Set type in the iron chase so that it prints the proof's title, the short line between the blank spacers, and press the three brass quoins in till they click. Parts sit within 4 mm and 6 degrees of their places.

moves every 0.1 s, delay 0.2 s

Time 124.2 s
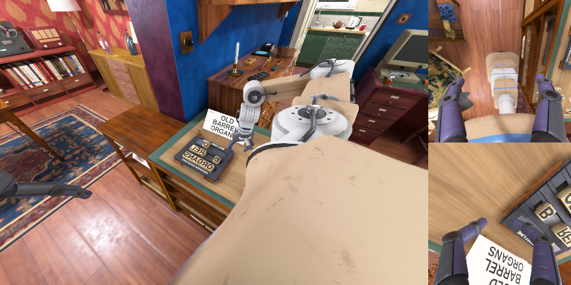C546 R535632366500599512400500495045t500469646i500531646e579541346 L426569265500600500553500585126t500575646i500426647e422494210 E442545

R567499528506547497500
R568499528506548496500
R567499528505548495500
R565498528504546494500e491503510
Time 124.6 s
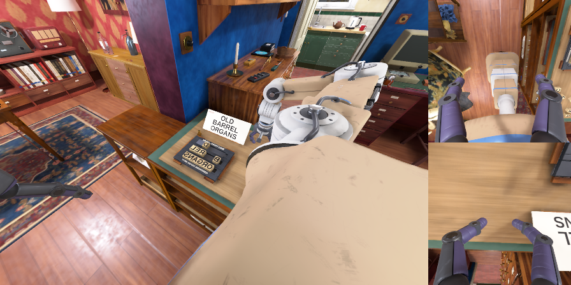C546 R563633378513598517420500560045t500469646i500531646e590540337 L426570265500600500553500585126t500575646i500426647e422495210 E442545

R564498528503545494500e484507518
R556499525502540494500
R547500520501534495500
R536503515501526496500
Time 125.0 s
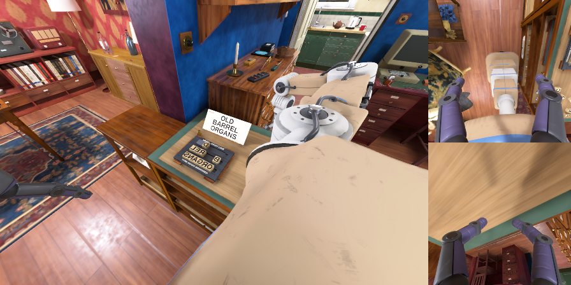C546 R591633389528596507473501596045t500469646i500531646e587540339 L426570265500600500553500585126t500575646i500426647e422495210 E442545

R524506511501518496500
R513507507501510497500
R506505504
R502502500
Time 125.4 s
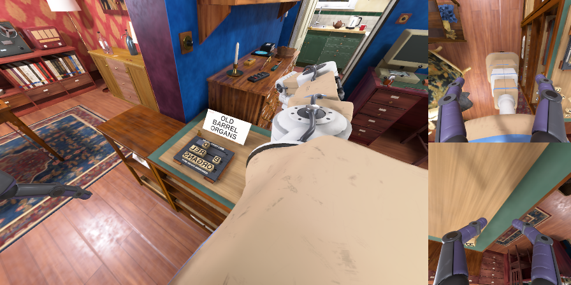C546 R605636395534594496508501600045t500469646i500531646e575544349 L426570265500600500553500585126t500575646i500426647e421495210 E442545

hold
R499498498500500500500
R499498498
hold
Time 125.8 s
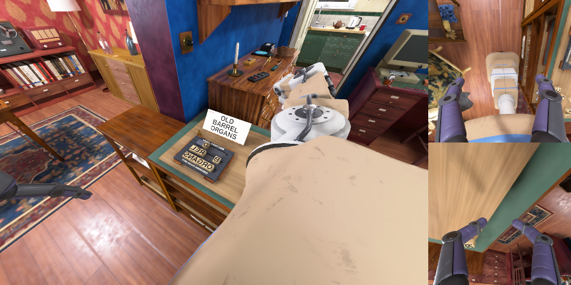C546 R606637396534594496510500600045t500469646i500531646e571546351 L426570265500600500553500585126t500575646i500426647e421494210 E442545

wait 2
R499498497
hold
R499498497
hold
